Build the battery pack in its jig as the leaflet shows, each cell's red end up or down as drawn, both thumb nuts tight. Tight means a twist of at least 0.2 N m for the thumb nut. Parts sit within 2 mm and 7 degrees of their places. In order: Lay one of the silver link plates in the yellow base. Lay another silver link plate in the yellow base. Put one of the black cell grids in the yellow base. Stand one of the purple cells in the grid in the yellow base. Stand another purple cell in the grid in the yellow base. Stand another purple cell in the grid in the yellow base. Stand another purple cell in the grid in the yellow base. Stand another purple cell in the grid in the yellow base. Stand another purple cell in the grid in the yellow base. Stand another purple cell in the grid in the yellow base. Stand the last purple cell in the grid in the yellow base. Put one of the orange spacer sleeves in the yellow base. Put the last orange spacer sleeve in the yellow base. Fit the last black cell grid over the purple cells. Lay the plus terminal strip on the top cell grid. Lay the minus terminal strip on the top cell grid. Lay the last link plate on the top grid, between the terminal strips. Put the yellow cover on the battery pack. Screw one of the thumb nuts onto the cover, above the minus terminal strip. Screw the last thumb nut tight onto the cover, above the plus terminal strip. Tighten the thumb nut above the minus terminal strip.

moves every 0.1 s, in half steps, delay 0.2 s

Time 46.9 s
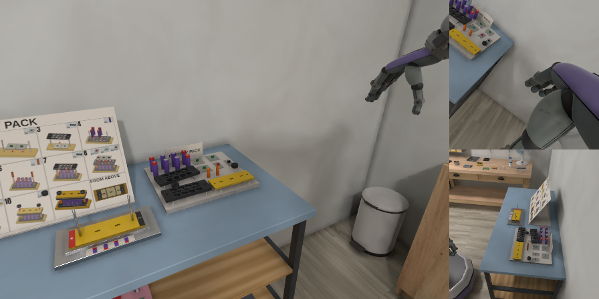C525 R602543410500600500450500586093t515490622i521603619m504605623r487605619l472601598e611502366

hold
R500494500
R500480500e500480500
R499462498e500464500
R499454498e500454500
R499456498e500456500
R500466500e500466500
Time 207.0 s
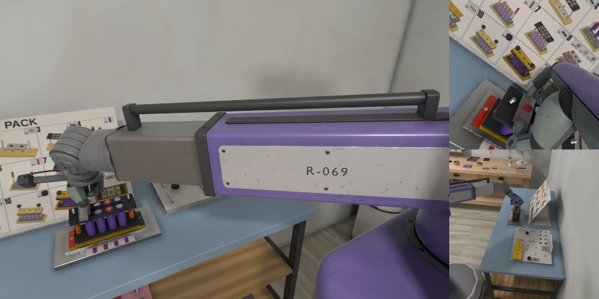C525 R418601378495600497453500588019t516521605i516577605m507533570r492529564l483531557e462547350

hold
hold
hold
R503500501
R503502501
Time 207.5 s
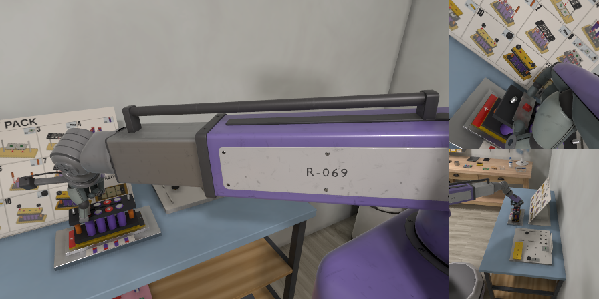C525 R418601378495600497453500588019t516521606i516577605m507533570r492529564l483531557e461548350

R503504501
R502506499499498503500
R502504499
R503498501500500500500
hold
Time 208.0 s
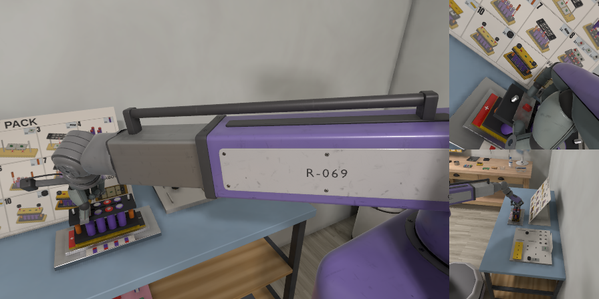C525 R418602378494600497452500588019t517521605i516577605m507533570r492529564l483531557e462549350

hold
R502498499
hold
hold
Rt500506498
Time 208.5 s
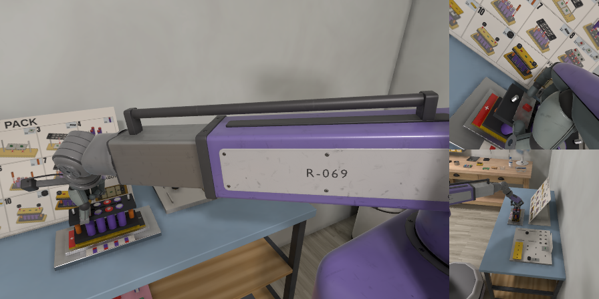C525 R418602378495600497453500588019t517521605i516577605m507533570r492529564l483531557e462549350

Rt500503499i501496499r500500499l501500500
R503498501500498500500t500499500i500501500r500500499l500500499
Rr499500500l500500501
R500496500t500499501r499500500l500500501
R500488500t500499501i500502500r500500501l500500501
R502476499t499496502i499503502m500500504r500500503l500500502
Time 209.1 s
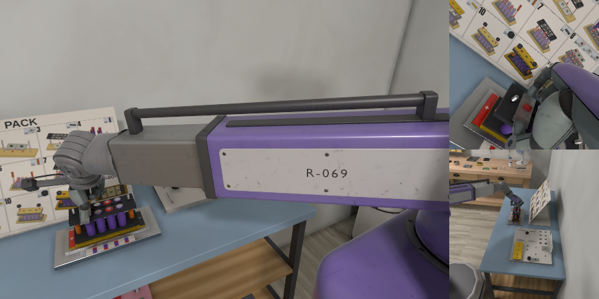C525 R418602378495600497452500588020t517520606i516578605m507533570r492529565l483531556e462549350

R504468500t499497501i499502501m500501510r500501505l500500508
R503468501m500501511r500501506l500500506
R503480501i500499499m499502511l500501509
Rm499503508r500501503l500501505
R502498499r499501503l500501504
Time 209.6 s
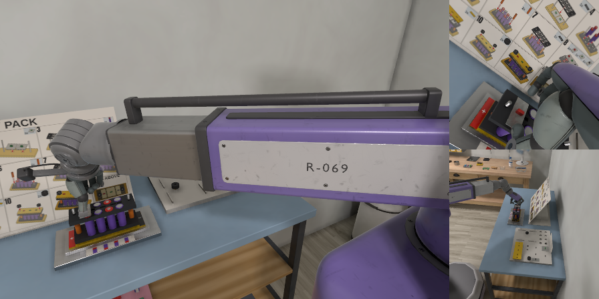C525 R418596378495600497452500588025t516517607i516580606m507534581r492530571l482531563e462544350

Rm500502503r499501503l500501502
R503496501t500502499i500499500r499501505l500501505
R506488506500502500500t501505498i501495500
R512480514500504500500t501508497i501492500
R529484532500512500500t501506499i500495500
R547494552500522500500t500503499i500497499m500500499r500499498l501500499
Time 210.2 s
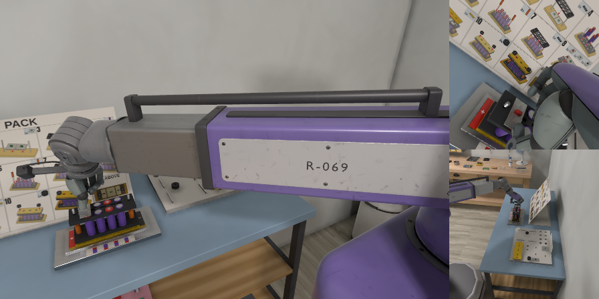C525 R419595379495600497453500588022t516520606i517577606m506536586r491531578l482532570e463542351

R561502571502530499500t500499500i500498500m500500501r500500499l501500500
R569508581502534499500t501501499i501495500
R571512584501534497500t501502499m500500501
R571512584501536497500t500501500i500499500
R570512583501536497500t500503499i500497498m500500499r500499498l501500500
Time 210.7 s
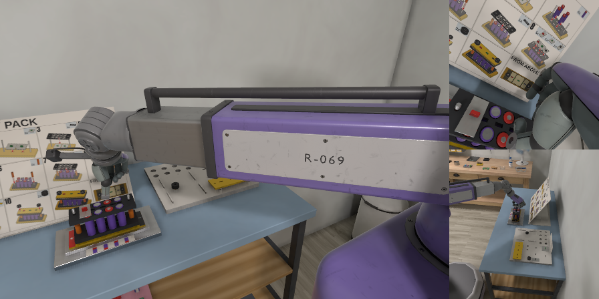C525 R434595397495600499477500597013t517525604i518569606m506536587r491532578l482532570e470543362

R571512584501534497500t499500500i500499500r500500499l500500501
R573512583501534497500t500500499i500499500
R570512583501536497500t500502499i500497499m500500499r500500498l501500499
R570512583501536497500t501501500i500501500m500500501r500499500l501501500
R571512584501536497500i500501500r500499500
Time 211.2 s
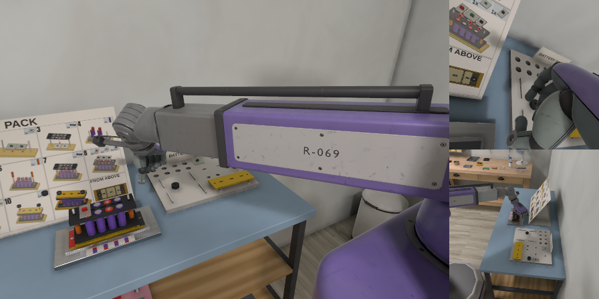C525 R450598416496600500504501600011t517526603i518568605m506536586r491532578l481532571e477546378

R574512585501536497500r500500501
R571512584501534497500
R571512584501534497500l500500501
R571512584501534497500r500500499
R571512584499536498500
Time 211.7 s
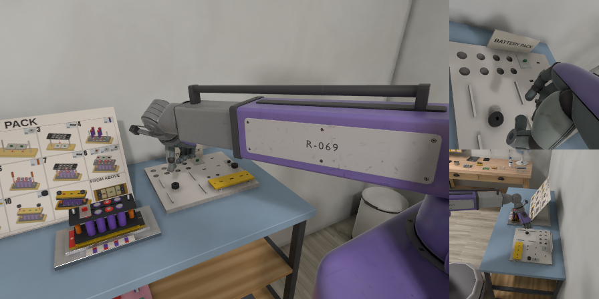C525 R468602438497600500535501594010t518527604i518568605m506536587r491531579l482532570e484549397

R573512583499536498500
R574512585501536497500
R572510586501534497500
R571512584499534498500
R569516581500534500500
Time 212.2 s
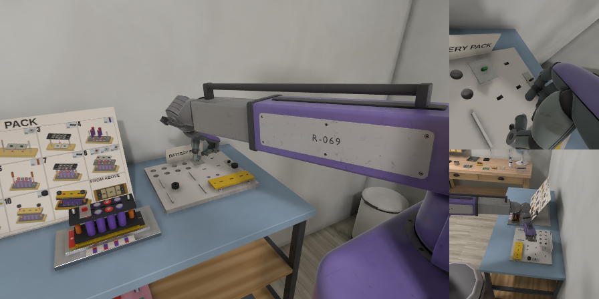C525 R488606462499600500565501576010t518527604i518568605m506536587r491531578l482532571e490552420

R563526575502530499500
R556536565501526497500
R535538540499518498500
R518532520500510500500
R507518505
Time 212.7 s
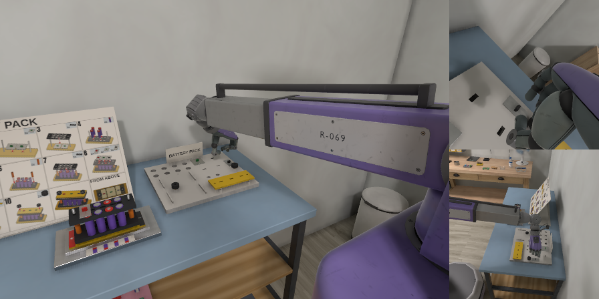C525 R502613479499600499581501559010t518527604i518568605m506536587r491531578l482532571e497559441

R504506500
hold
hold
R502504499
R502512499
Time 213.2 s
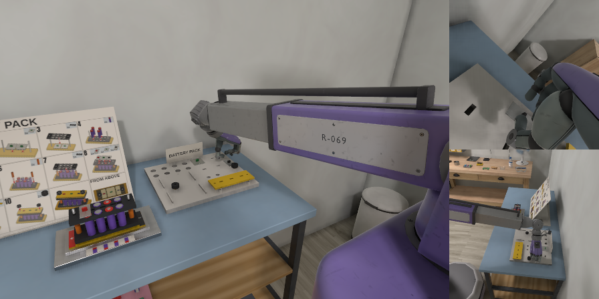C525 R504616481499600499583501556010t518527604i518568605m506536587r491531578l482532571e497561442

R504520498
R504524498
R502520499
R502514499
hold
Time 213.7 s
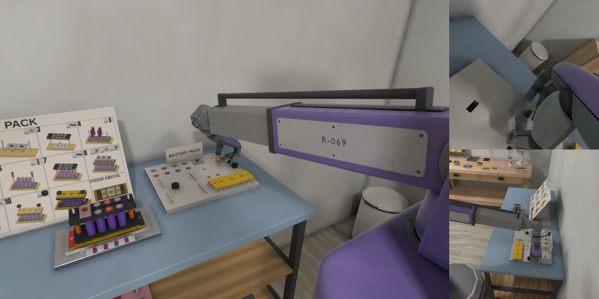C525 R504621480499600499583501556010t518527604i518568605m506536587r491531578l482532571e497566442

R501504497500500500500
hold
Ri500501502
Ri499501502
R500504500
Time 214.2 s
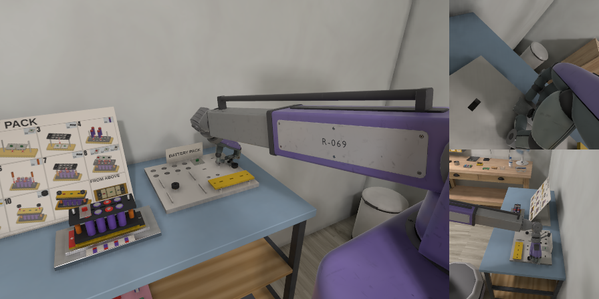C525 R504622481500600500583500556010t518527604i518568604m506536587r491531578l482532571e497566441

R500506500i499501502
hold
hold
Rt500503500i500498501
Rt500505500i501496500
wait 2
Rt500498500i500496500
hold
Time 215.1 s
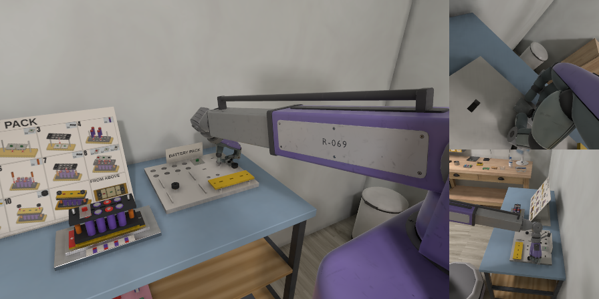C525 R504622481500600500583500556006t518530604i518566604m506536587r491531578l482532571e497566442

Rt500500499i500499500m500500499r500500499l501500500
Rt500505498i501496499m500499496r500499496l501500497
Rt500507498i501495499m500498496l502499496
Rm500498496r500499496
Rt500506498i500494498m500498496r500499496l502500496
Ri501494498m500498496r500499496l502499496
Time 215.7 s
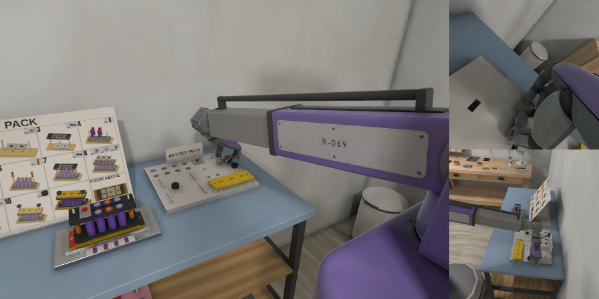C525 R504622481500600500583500556004t518531603i518565604m506535584r491531576l482531567e497566442

Rm500499496r500499496
Rm500499496r500499496l501499496
Rt501506498m500499496r500499496
Rm500499496r500499496l500500497
Rm500499496r500499496l500500498
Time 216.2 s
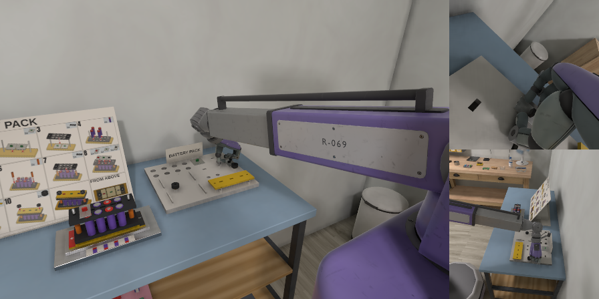C525 R504622481500600500583500556002t517531604i518564603m507533578r492529571l484530561e497566442

R501504497
R501502497m500500497r500500496l500501498
R501498497
R502494499
R502484499t501507497i501494498m500501498r500500497
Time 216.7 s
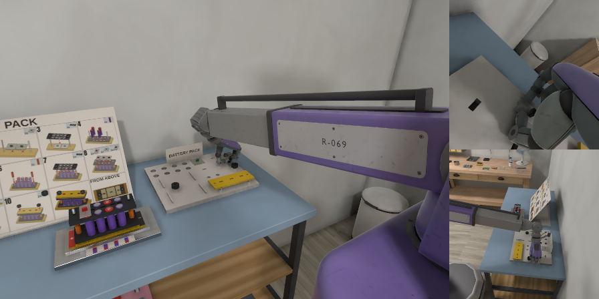C525 R504622480500600500583500556002t518531604i519564604m507532572r492528566l483531557e497566441

R502468499
R495452491
R487440480
R471442459
R454450436
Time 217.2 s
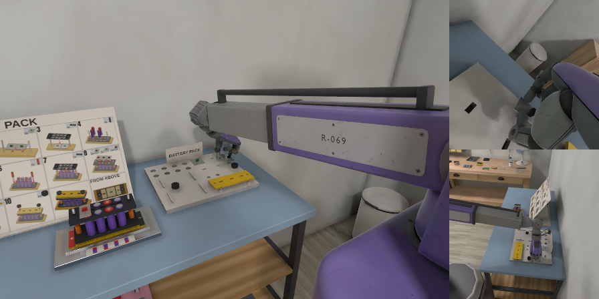C525 R502613479499600500583501556002t518532604i519564604m507533570r492528564l483531556e496558440

R440462419
R437472414
R434478413
R433480411
R432480409
